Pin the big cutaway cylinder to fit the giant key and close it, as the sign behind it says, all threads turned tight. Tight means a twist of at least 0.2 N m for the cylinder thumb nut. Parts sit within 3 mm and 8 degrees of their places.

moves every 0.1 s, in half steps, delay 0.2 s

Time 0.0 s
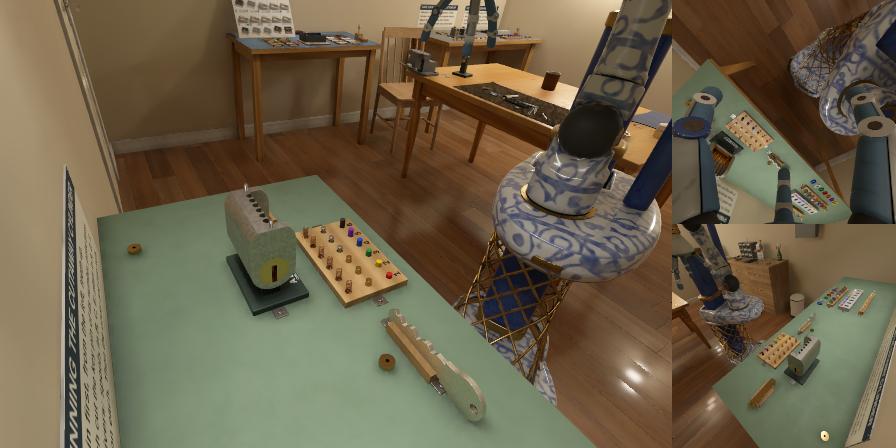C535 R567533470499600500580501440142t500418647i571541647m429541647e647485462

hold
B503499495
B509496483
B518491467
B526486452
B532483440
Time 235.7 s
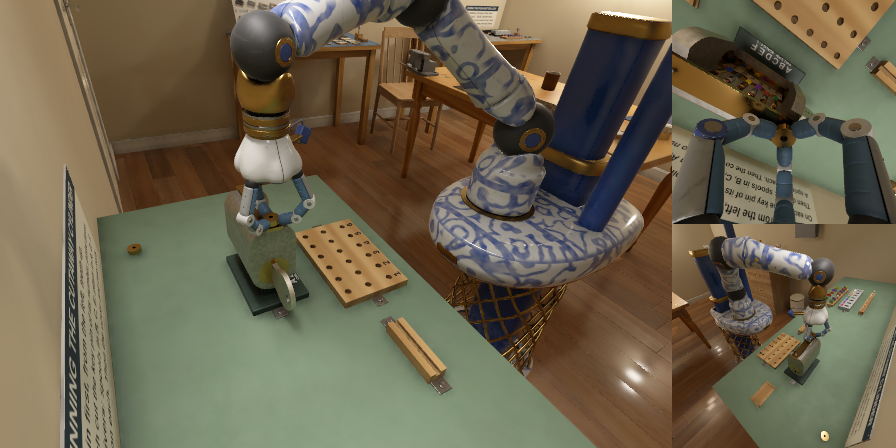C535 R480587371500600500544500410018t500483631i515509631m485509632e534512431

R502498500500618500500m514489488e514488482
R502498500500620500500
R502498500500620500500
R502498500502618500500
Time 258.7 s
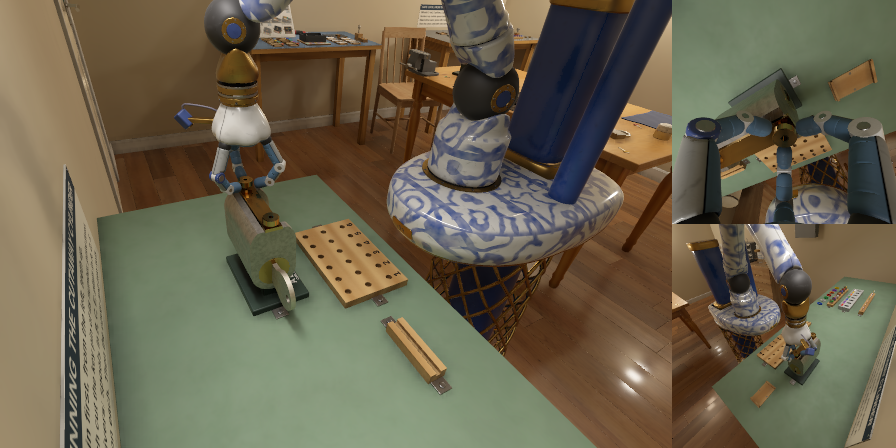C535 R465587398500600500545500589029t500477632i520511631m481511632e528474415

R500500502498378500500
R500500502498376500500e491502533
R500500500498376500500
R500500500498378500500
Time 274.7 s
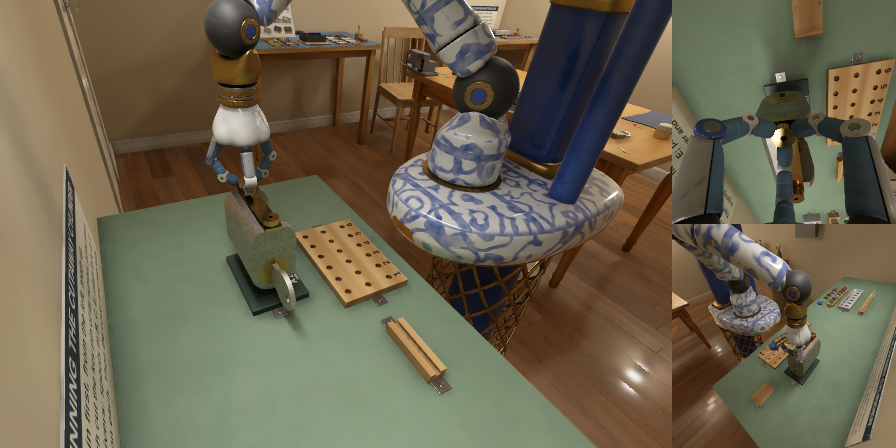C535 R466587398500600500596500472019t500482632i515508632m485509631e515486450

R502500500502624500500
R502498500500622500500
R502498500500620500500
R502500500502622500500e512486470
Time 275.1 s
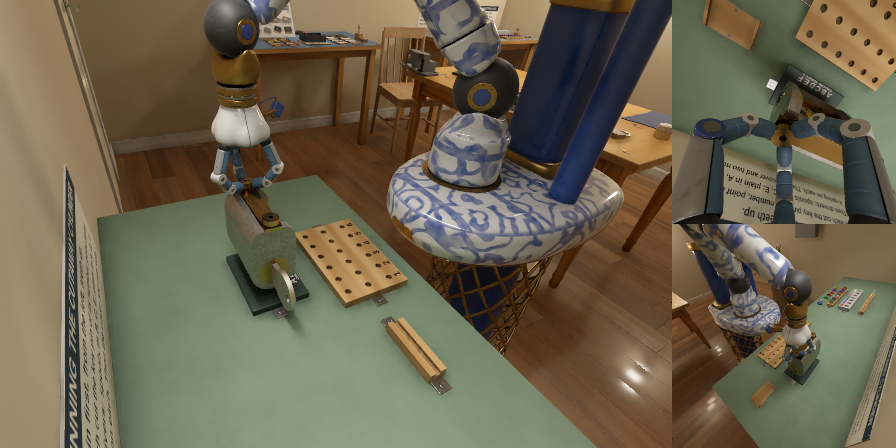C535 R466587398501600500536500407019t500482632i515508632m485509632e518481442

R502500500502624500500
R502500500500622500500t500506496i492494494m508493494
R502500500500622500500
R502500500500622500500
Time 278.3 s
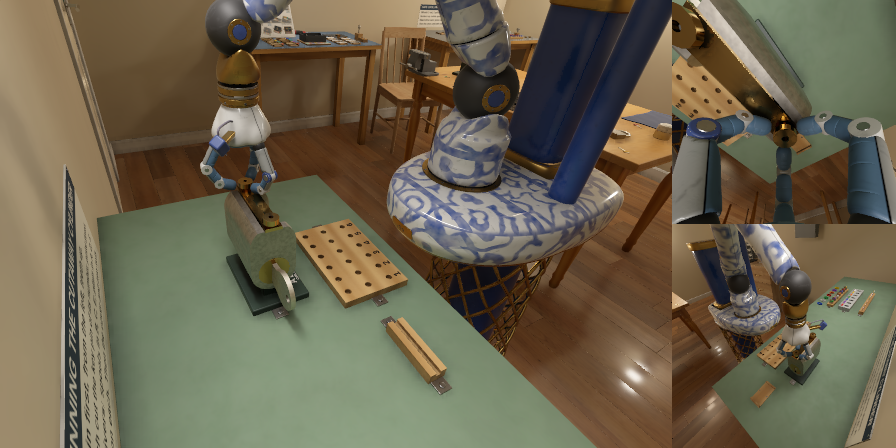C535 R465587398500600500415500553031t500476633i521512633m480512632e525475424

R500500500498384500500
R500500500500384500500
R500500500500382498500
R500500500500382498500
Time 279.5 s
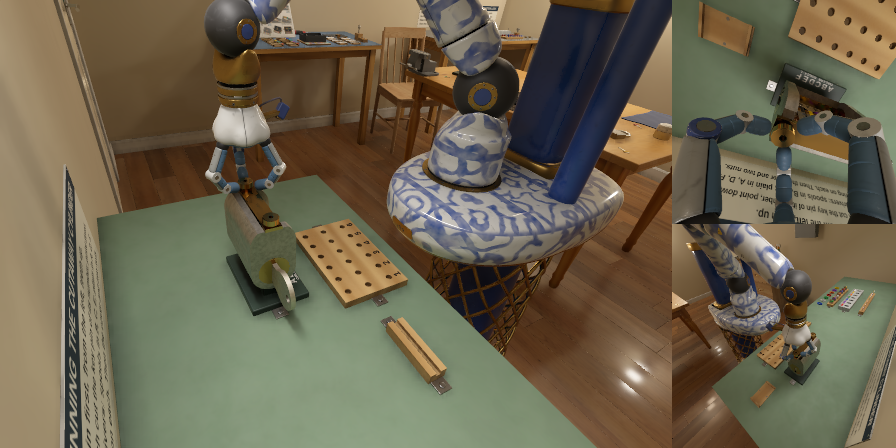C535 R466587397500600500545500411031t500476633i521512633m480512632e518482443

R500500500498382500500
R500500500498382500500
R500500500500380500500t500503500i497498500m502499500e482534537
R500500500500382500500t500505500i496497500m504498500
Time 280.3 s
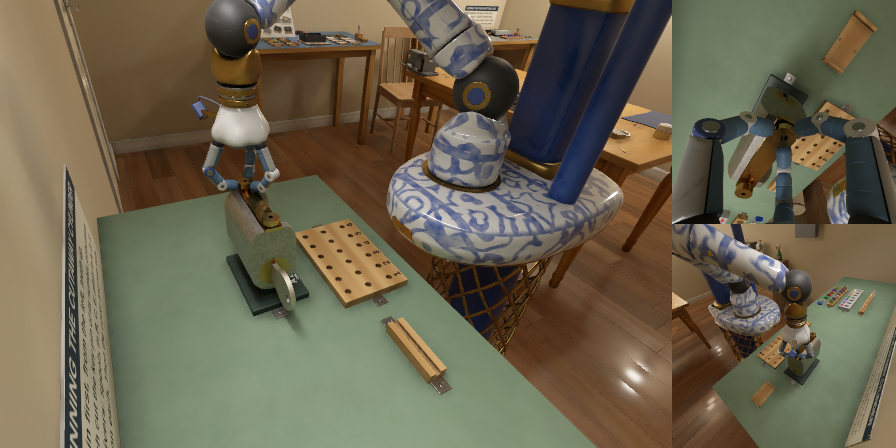C535 R466587398500600501583500556024t500480633i518510633m483510632e511494458

Rt500504497i492495495m506496496
R500500500500508500500t500508495i489493492m510495492
R500500498500548500500t500506497i490495494m508495494
R500498498500592500500t500507497i489494493m510495494e511476478
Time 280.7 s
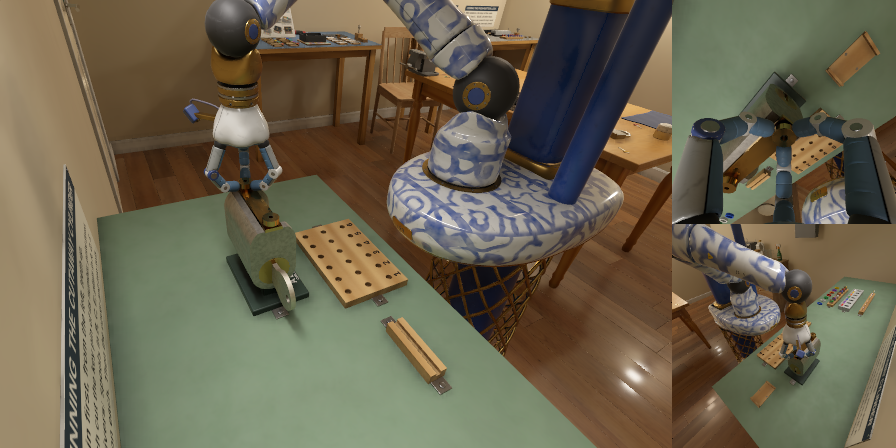C535 R466587398500600501575500566022t500480632i516509633m484509633e511495458

R500498498500612500500t500508496i487494492m511494493
R500498498500616500500t500509495i486493490m512493492
R500498498500616500500t500510494i484492489m513492490
R500498498502620500500t500511493i482492487m515491489
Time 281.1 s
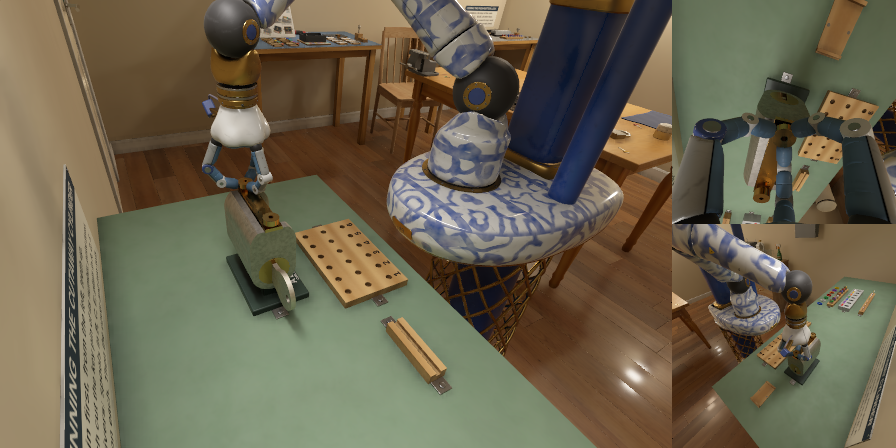C535 R465587398500600500599500517019t500482632i516508632m485509632e512491454

R500498498502618500500e515474466
R500498498502616502500
R500498498500616502500m514491489
R500498498500618500500
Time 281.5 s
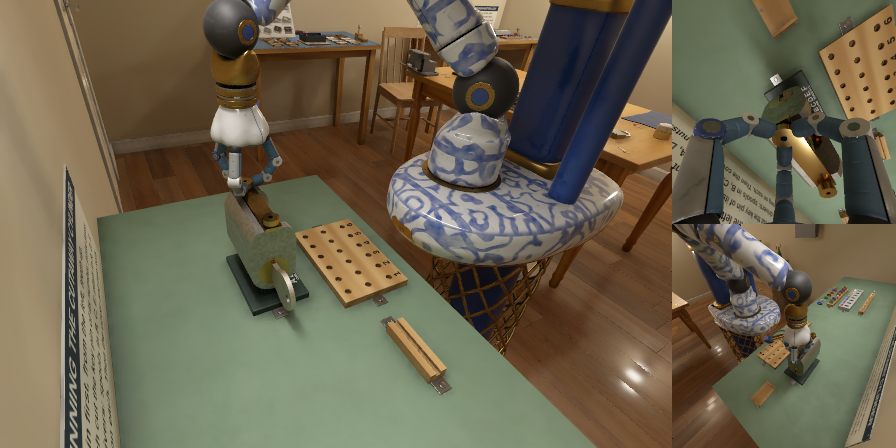C535 R465587398501600500571500429019t500482632i516508632m486509631e517483445

R500498498500618500500
R498498498500618500500
R498498498500618500500e510488471
R498498500502616500500
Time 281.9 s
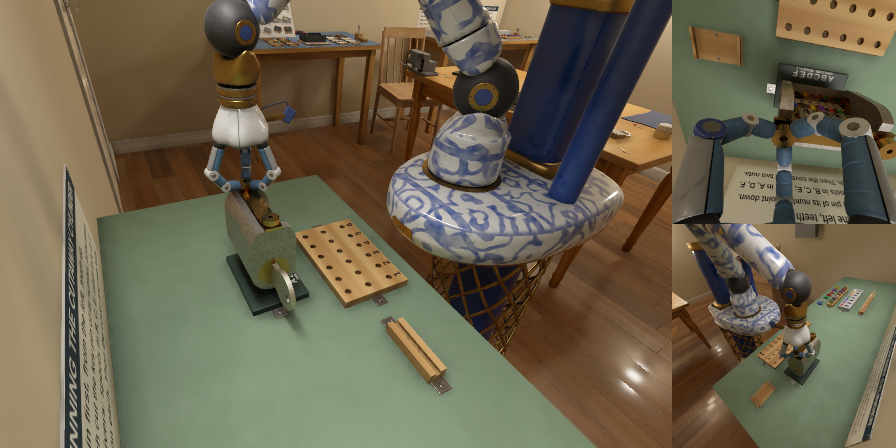C535 R465587398500600500503500400018t500482632i515507632m486509631e519480439

R500498500502618500500i482495488
R500498500500618500500
R500498500500618500500
R500498500500618500500
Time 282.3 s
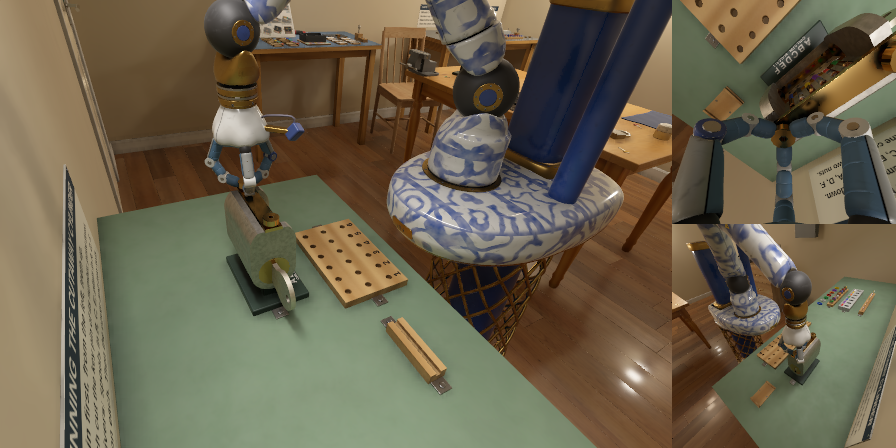C535 R465587398500600500420500440018t500482632i515507632m485509631e522477431

R500498500502618500500e509494477
R502500500502616500500
R502500500500618500500
R502498500500618500500
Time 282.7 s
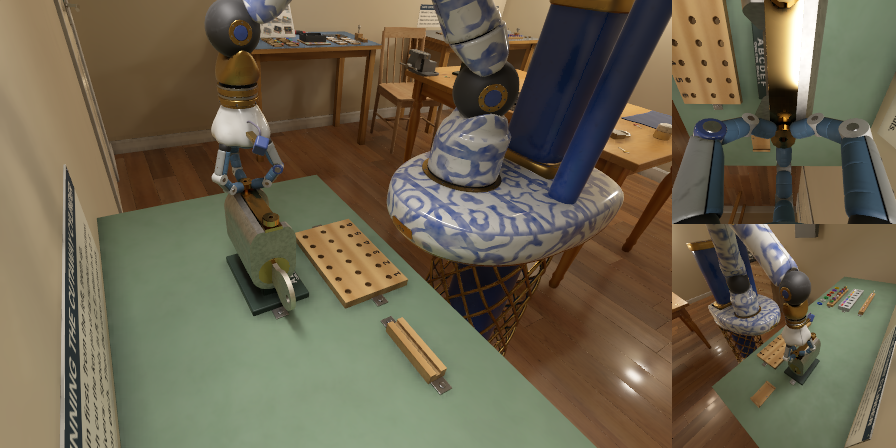C535 R465587398500600500401500511018t500482631i514508632m485509632e524475427

R502498500502618500500
R502498500502614500500i482495488m514488489
R504498501500592500500
R504500501500572500500i480498488m512485489
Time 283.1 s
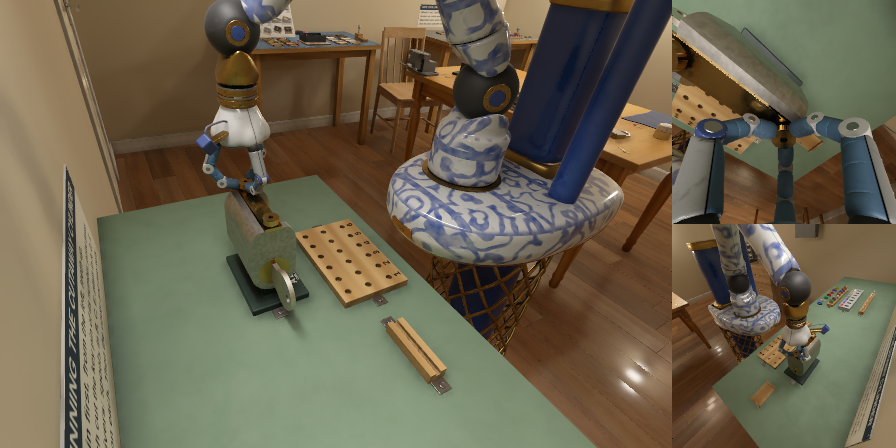C535 R465587398500600500443500582018t500483631i515506632m486511631e526475421

R504500501502560500500i479500488
R504498501502554500500
R504498501500542500500i478501488m511483489
R504500501500528500500
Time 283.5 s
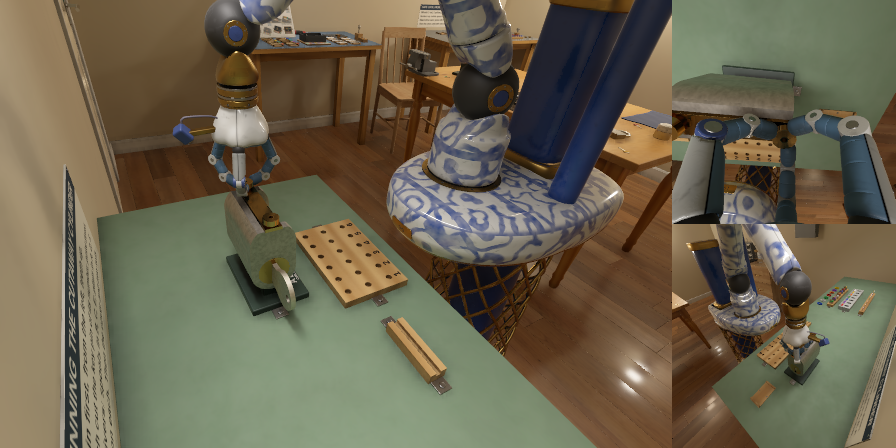C535 R465587398499600500497500600018t500484631i516504632m487513631e527474417

R502498500500496500500i478502487m510481488
hold
Ri478503487m509480488
hold
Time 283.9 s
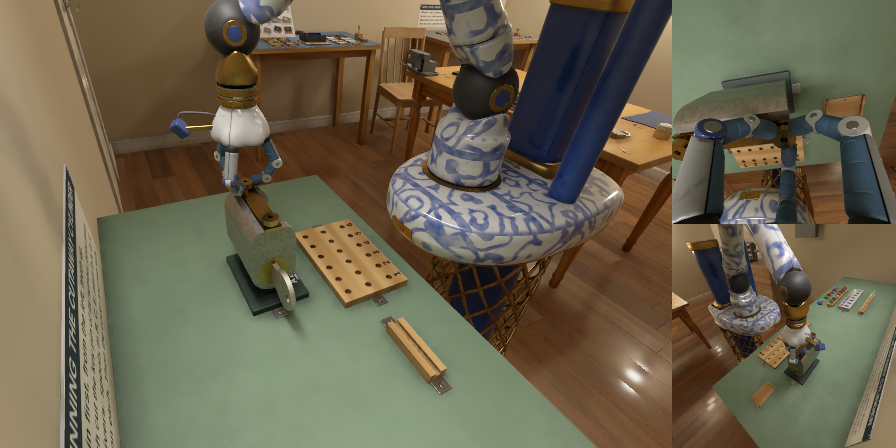C535 R465587398499600500514500599018t500483631i516505632m488513631e527474416

Rt500511493i484494489
R500500500
Ri486492490
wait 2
R501498496500498500500t500511493i488493491m511485489
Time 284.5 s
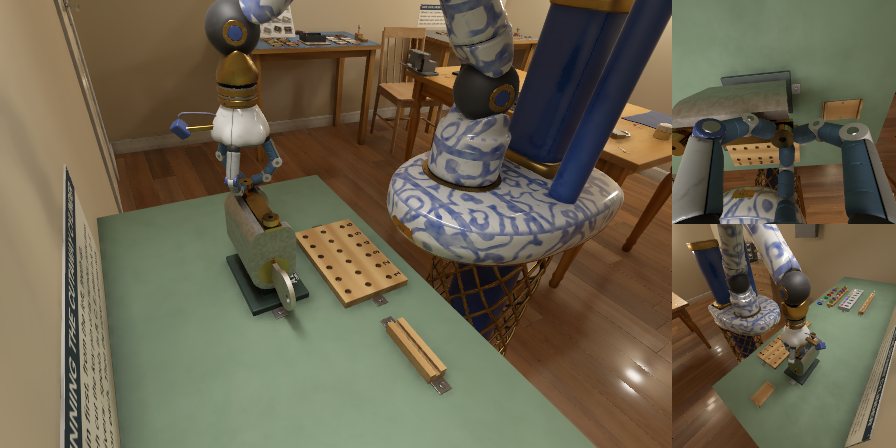C535 R465587398499600500511500599018t500482631i510512631m487511631e527474416

Rt500505497i494497496m505494496
R501500496500496500500t500499500i499500500m500499500
R501500496502494500500t500499500i501500500m499500500
Rt500498500i501501500m498500500
R502498498500496500500t500498500i501501500m498500500
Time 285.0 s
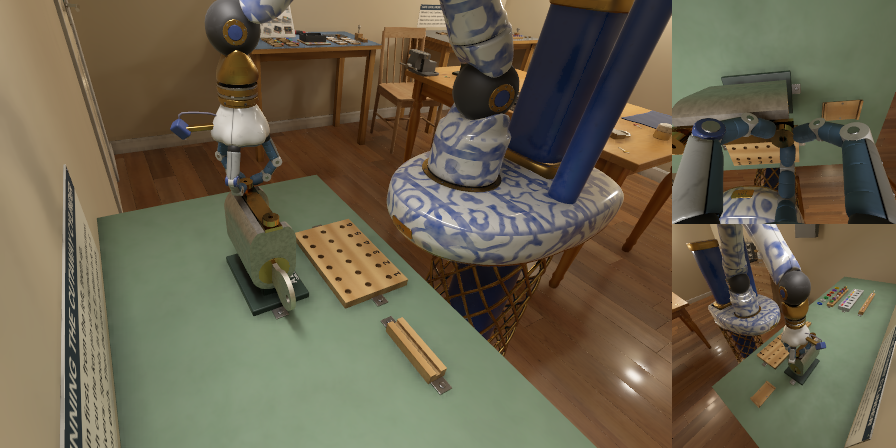C535 R465587398499600500509500600020t500481631i511513632m487513632e527474417

R502484498500498500500t500496500i503501499m497500499
R502468500500504498500t500495501i509501500m493501500
R512458502500506498500i510500500m493500500
R525456507500506498500i507500501
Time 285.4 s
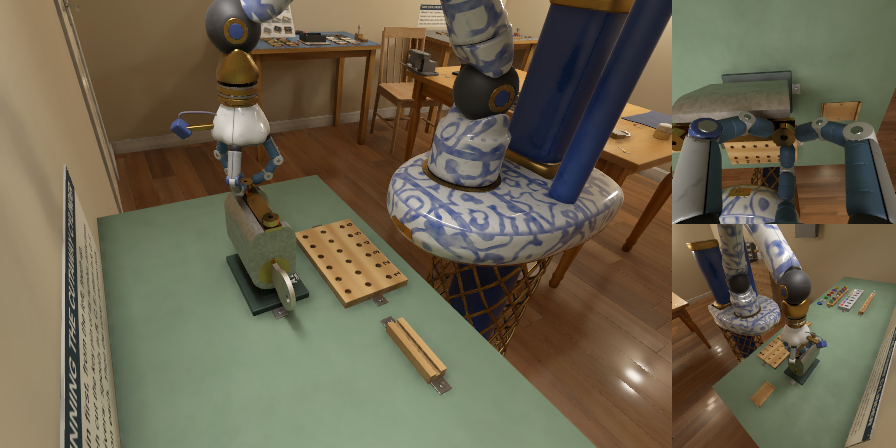C535 R465586398499600500507500600025t500478632i513514632m484513632e528474417

R552460516i503499500
R577464523i500499500
R592464528
R596464529
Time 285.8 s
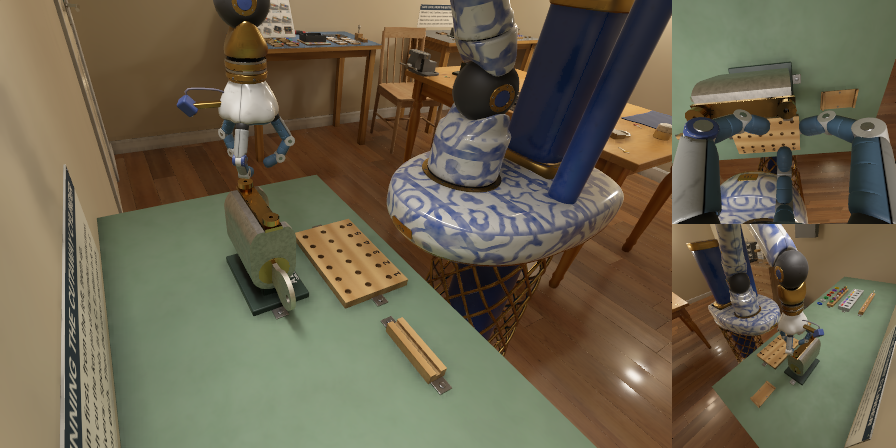C535 R471577399500600500511500599036t500474633i522514632m478513632e536469418

R587468525i500500501
R573474523
R552482516
R533488510
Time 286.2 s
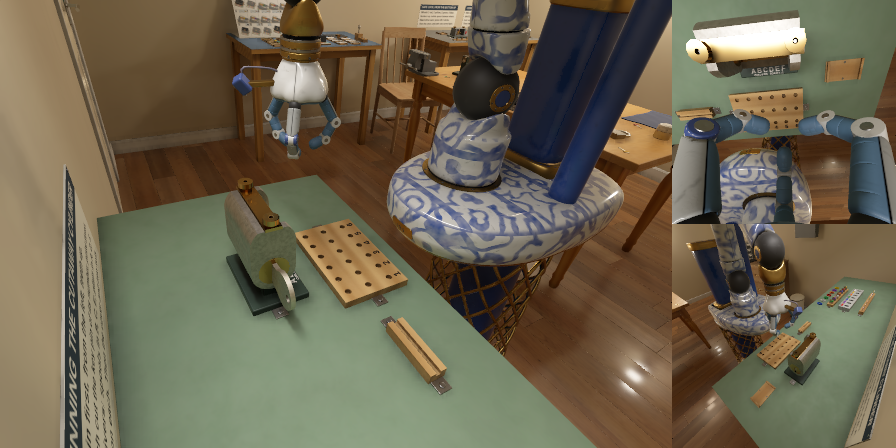C535 R490570405499600500511500599036t500474633i522513632m478513632e556463424

hold
R504498501
R500500500
hold
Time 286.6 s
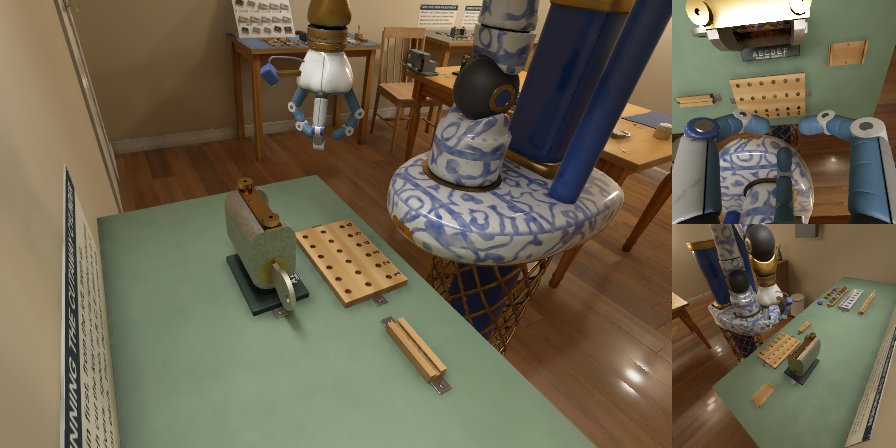C535 R498567407500600500511500599036t500474633i522513633m478513632e564462426

hold
hold
hold
hold
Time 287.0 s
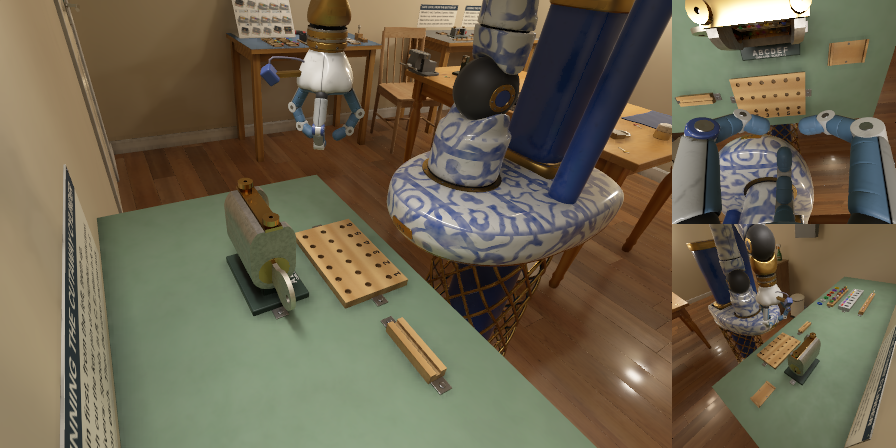C535 R498567407500600500511500599036t500474633i522513633m478513632e564462426

hold
hold
hold
hold
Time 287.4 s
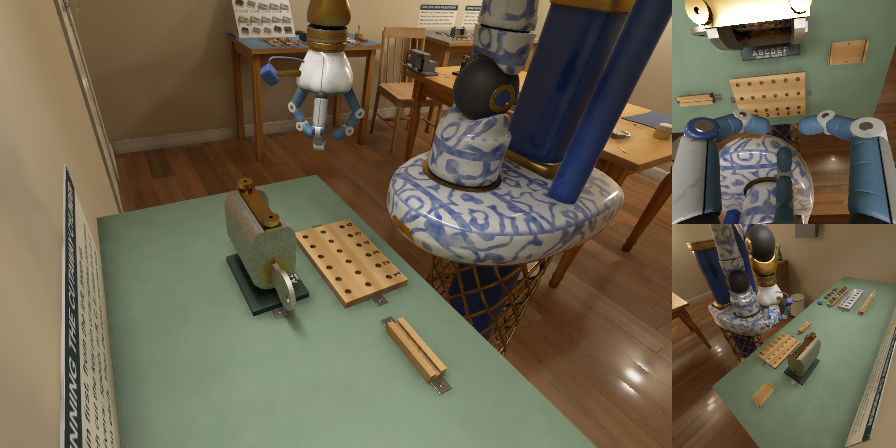C535 R498567407500600500511500599036t500474633i522513633m478513632e564462426

done
